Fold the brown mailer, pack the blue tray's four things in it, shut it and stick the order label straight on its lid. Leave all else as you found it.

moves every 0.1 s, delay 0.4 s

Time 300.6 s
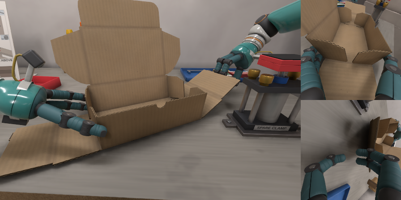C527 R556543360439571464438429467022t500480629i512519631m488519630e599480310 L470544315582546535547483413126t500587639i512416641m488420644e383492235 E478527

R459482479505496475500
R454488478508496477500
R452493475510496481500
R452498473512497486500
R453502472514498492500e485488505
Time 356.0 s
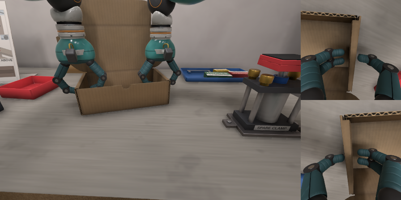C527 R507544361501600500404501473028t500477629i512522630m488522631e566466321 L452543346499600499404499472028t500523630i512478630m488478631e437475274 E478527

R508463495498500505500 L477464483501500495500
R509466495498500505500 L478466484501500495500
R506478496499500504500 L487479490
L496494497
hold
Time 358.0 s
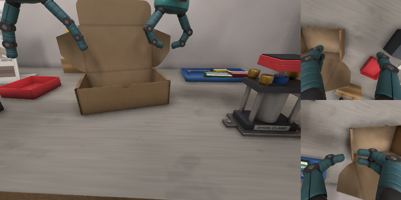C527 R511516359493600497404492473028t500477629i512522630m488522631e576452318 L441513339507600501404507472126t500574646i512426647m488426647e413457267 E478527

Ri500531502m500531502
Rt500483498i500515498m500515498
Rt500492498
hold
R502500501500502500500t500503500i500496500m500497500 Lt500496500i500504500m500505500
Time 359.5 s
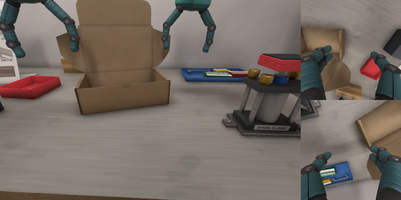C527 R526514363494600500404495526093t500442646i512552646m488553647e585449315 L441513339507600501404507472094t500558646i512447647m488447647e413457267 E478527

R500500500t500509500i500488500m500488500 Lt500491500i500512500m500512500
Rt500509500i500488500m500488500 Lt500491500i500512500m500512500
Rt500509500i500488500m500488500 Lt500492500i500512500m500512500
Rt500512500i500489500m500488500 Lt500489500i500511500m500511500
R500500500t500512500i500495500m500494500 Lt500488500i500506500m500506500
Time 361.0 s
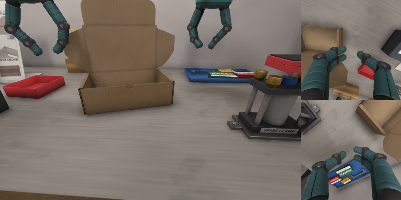C527 R540513363496600501417496555017t500481645i512515646m488515646e595448310 L441513339507600501404507472022t500521644i512482646m488483646e413457267 E478527

R518500488500504500500e516495488 Lt500502501 B505494519
R518500488500504500500e517494486 B505494520
R519500487500504500500 B506494521
R520500485500505500500 B506494522
R520501485500505500500 B506494523
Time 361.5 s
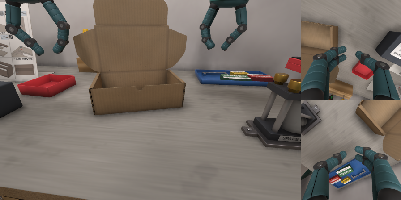C527 R547513358496600501420497560020t500481645i512518647m488518647e602447305 L441513339507600501404507472023t500521645i512481646m488481646e413457267 E478527

R520500484500505500500 B506494524
R520500483500505500500 B506493524
R520500483499505500500 B506493524
R520500483499504500500 B507493524
R519500483500504500500 B507493524
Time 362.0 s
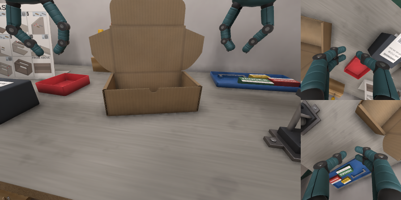C527 R559513349496600502426496567020t500481646i512518647m488518647e614446295 L441514338507600501404507472024t500521645i512480646m488480646e413457267 E478527

R518500482500505500500 B506493523
R518500481500505500500 B506493523
R517500482500504500500 B506494522
R516500483499504500500 B506494522
R514500484499504500500 B505494521
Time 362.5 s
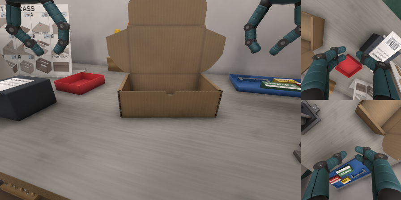C527 R570513340496600502433496574020t500481646i512518647m488518647e623445284 L441514338507600501404507472024t500521645i512480646m488480646e413457266 E478527

R514500484500504500500 B505494520
R514500485500504500500 B505495518
R512500486500504500500 B504496516
R509500487500503500500 B504496515
R508500488500502500500 B504496514
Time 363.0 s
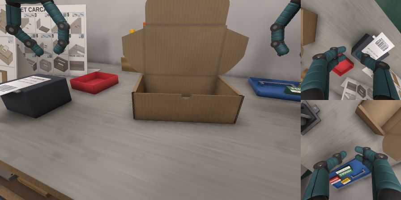C527 R578513331497600502438496579020t500481646i512518647m488518647e629444273 L441514338507600501404507472024t500521645i512480646m488480646e413457267 E478527

R508500490500502500500e504503489 B503496512
R507500492499502500500e504504491 B502497510
R505500493499502500500 B502498508
R504500494 B502498506
R502500497 B501499504
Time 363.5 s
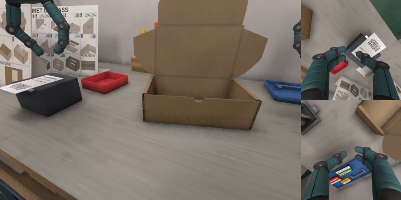C527 R583513324497600502443496582020t500481646i512518647m488518647e632444265 L441513338507600501404507472024t500521645i512480646m488480646e413457267 E478527

R502500499
hold
hold
hold
hold
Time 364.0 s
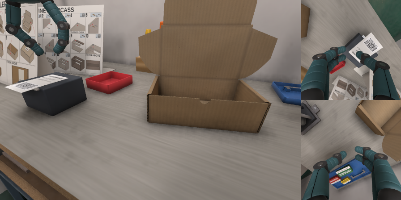C527 R585513321497600502444497583020t500481646i512518647m488518647e633445261 L441513339507600501404507472024t500521645i512480646m488480646e413457266 E478527

E497499
E479494
E453487
E430481
E426480
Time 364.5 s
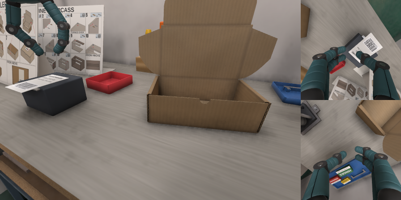C527 R586513321497600502444497583020t500481646i512518647m488518647e633445262 L441513338507600501404507472024t500521645i512480646m488480646e413457266 E477527

E446485
hold
hold
hold
hold
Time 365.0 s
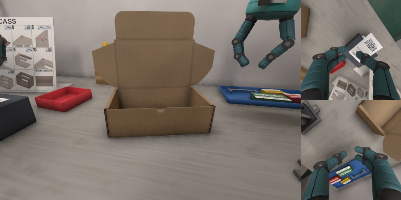C522 R554515343496600501422497563020t500481646i512518647m488518647e617446300 L411515316507600503417507445024t500521645i512480646m488480646e406459239 E460522

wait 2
R507506518500509500500
R515512537500519499500
R518516545499522499500
R517515544500522499500
R517515544500522499500
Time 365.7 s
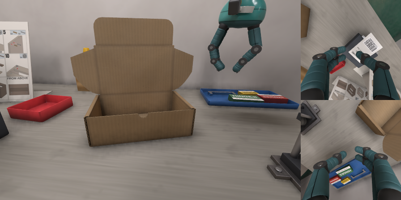C521 R549515345496600501420497559020t500481646i512518647m488518647e614447305 L407515312507600503419507442024t500521645i512480646m488480646e406459235 E458521

R517515544500522499500
R517515544501522499500
R516515544501522499500
R517515543500522499500
R517514543500521499500
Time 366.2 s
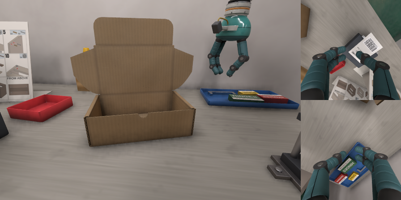C521 R559523370499600500452499588020t500481646i512518647m488518647e606447315 L407515312507600503419507442024t500521645i512480646m488480646e406459235 E458521

R517514544501521499500
R516514541501521499500e467516525
R510509526501513499500
hold
hold
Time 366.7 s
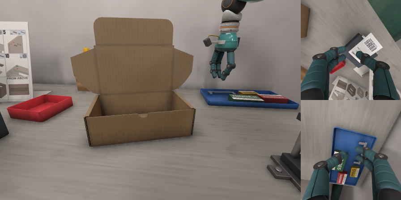C521 R568531393501600500491500600020t500481646i512518647m488518647e592454327 L407515312507600503419507442024t500521645i512480646m488480646e406459235 E458521

hold
hold
hold
R506512498499500500500
R511523495
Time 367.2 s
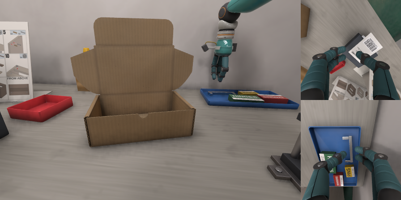C521 R571535402502600501506499600020t500481646i512518647m488518647e586456331 L407515312507600503419507442024t500521645i512480646m488480646e406459235 E458521

R513528494498501500500
R512527494
R507521496
R502514498
R499507498
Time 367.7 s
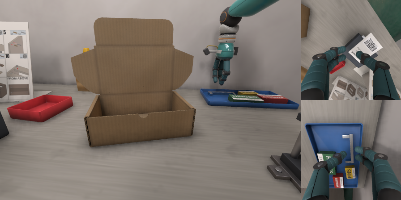C521 R574540401502600500506500600020t500481646i512518647m488518647e587458331 L407516312507600503419507442024t500521645i512480646m488480646e406459235 E458521

R499505496
R499504495
R499504495
R500504492
R499504489m500499500
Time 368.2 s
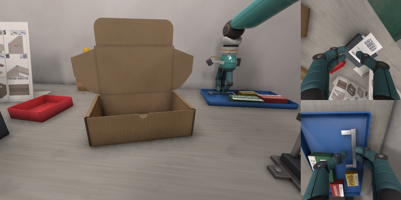C521 R577548400501600499507501600020t500481646i512518646m488518647e588461332 L407516312507600503419507442024t500521645i512480646m488480646e406459235 E458521

R499504488i500500501
R500504490
R500504493
hold
hold
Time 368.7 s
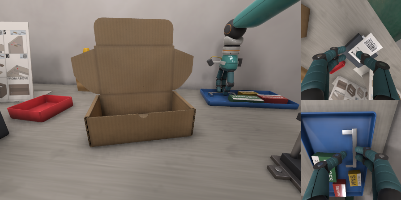C521 R577548397501600500507500600021t500481646i512518646m488519647e590459330 L407516312507600503419507442024t500521645i512480646m488480646e406459235 E458521

Ri500500502
hold
R500502500
R500500503498501500500m500498500
R499502506499502500500
R499505508500503499500m500499500
R499508505i500500499m500501500
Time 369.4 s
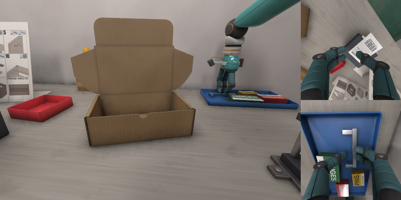C521 R576548395501600500507500600020t500481646i512518647m488518647e592458329 L407516312507600503419507442024t500521645i512480646m488480646e406459235 E458521

R500510501
R500508500i500500499
R500507499499500500500
hold
hold
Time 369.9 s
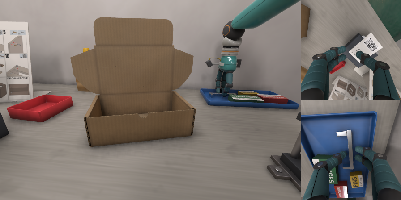C521 R576550397502600499510501599020t500481646i512518647m488517647e589461331 L407515312507600503419507442024t500521645i512480646m488480646e406459235 E458521

Rt500503500i500497500m500496500
Rt500504500i500496500
Rm500496500
Rt500504500i500496500m500496500
Rt500504500i500496500m500496500
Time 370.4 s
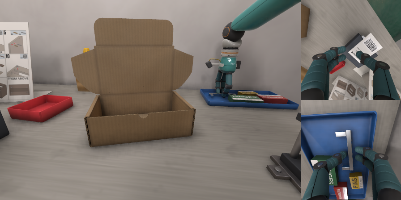C521 R576550397501600499511501599020t500481645i512518646m488518646e588461331 L407516312507600503419507442024t500521645i512480646m488480646e406459235 E458521

Rt500504500m500496500
Rt500504500i500496500m500496500
Rt500504500m500496500
Rt500504500i500497500m500496500
Rt500499500i500496500m500501500
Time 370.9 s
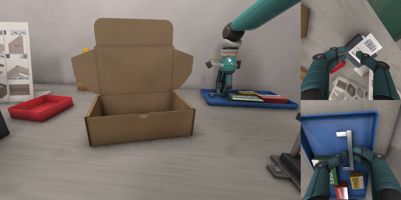C521 R576550397501600498511502599011t500484645i512512646m488512646e588461331 L407516312507600503419507442024t500521645i512480646m488480646e406459236 E458521

Rt500501500i500501500m500499500
Rt500510496i500495497m500494497
Rt500519491i500489495m500487494
Rt500525488i500484493m500483492
Rt500522489i500484493
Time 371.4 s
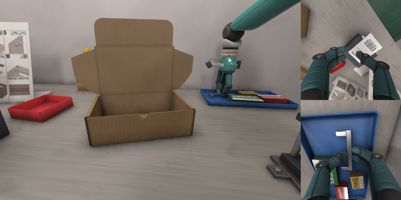C521 R576550397501600498511502599008t500484645i512509646m488510646e588461331 L407516312507600503419507442024t500521645i512480646m488480646e406459236 E458521

hold
hold
R500489501
R499473499500498500500
R492467486500494500500
R485472469500488499500
